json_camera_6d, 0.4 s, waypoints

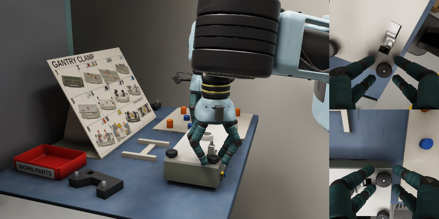R 113 21 1040, 0 96 27, 30 -25 92, 30, tips 19 -23 131, 19 23 131, -19 23 131, -19 -22 131. L 107 101 745, 0 96 26, 100 -2 7, 30, tips 19 23 131, 19 -23 131, -19 -23 131, -19 23 131. Base. Camera 370, 0 -96 -26
{"right": {"position": [0.113, 0.021, 1.040], "rotation": [-0.952, -0.077, 0.295, 0.305, -0.255, 0.918], "gripper": 0.030, "thumb": [0.019, -0.023, 0.131], "index": [0.019, 0.023, 0.131], "middle": [-0.019, 0.023, 0.131], "ring": [-0.019, -0.022, 0.131]}, "left": {"position": [0.107, 0.101, 0.745], "rotation": [-0.069, -0.263, 0.962, 0.998, -0.020, 0.066], "gripper": 0.030, "thumb": [0.019, 0.023, 0.131], "index": [0.019, -0.023, 0.131], "middle": [-0.019, -0.023, 0.131], "ring": [-0.019, 0.023, 0.131]}, "base": [0.000, 0.000, 0.000]}

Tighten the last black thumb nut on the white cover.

{"right": {"position": [0.113, 0.021, 1.040], "rotation": [-0.711, 0.183, -0.679, -0.703, -0.189, 0.686], "gripper": 0.031, "thumb": [0.019, -0.024, 0.131], "index": [0.019, 0.024, 0.131], "middle": [-0.019, 0.024, 0.131], "ring": [-0.019, -0.023, 0.131]}, "left": {"position": [0.107, 0.102, 0.744], "rotation": [-0.666, -0.196, 0.720, 0.746, -0.175, 0.643], "gripper": 0.031, "thumb": [0.019, 0.024, 0.131], "index": [0.019, -0.024, 0.131], "middle": [-0.019, -0.024, 0.131], "ring": [-0.019, 0.023, 0.131]}, "base": [0.000, 0.000, 0.000]}
